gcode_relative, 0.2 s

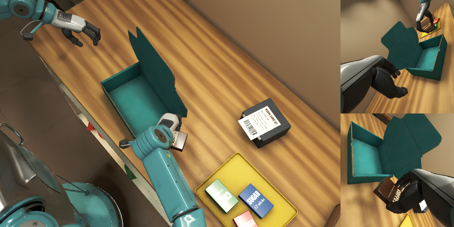R 470 -190 907, 6 -13 -99, 90 44 0, 49, tips 16 15 125, 21 79 125, 4 80 125. L 502 228 952, 17 -19 -97, -66 71 -26, 40, tips 15 -19 125, 21 -74 125, 4 -75 125. Base. Camera 217 -461 1858, 29 31 -90, 71 -71 -2

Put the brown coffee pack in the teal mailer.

T1 G91 G1 X-11.6 Y26.0 Z0.3 A0.0 B-0.1 C-7.5 S34.4
T2 G91 G1 X0.0 Y0.0 Z0.0 A0.0 B0.0 C0.0 S40.6
